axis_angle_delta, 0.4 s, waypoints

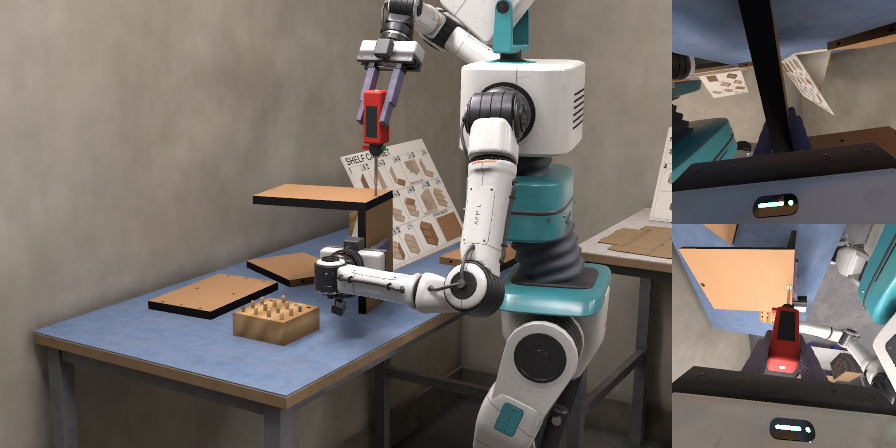R 333 70 396, 10 49 -86, -98 19 0, 42. L 328 39 124, -5 -100 1, 100 -5 -1, 18. Base. Camera -289 1996 605, 34 -92 -21, -94 -34 0

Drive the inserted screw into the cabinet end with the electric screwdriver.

right position: 0.2 0.1 -0.4; rotation: 0.02 0.12 -0.99 2.2; gripper: 3.2
left position: 0.1 0.0 -0.1; rotation: 0.47 -0.38 0.80 2.3; gripper: 0.0
base: 0.0 0.0 0.0
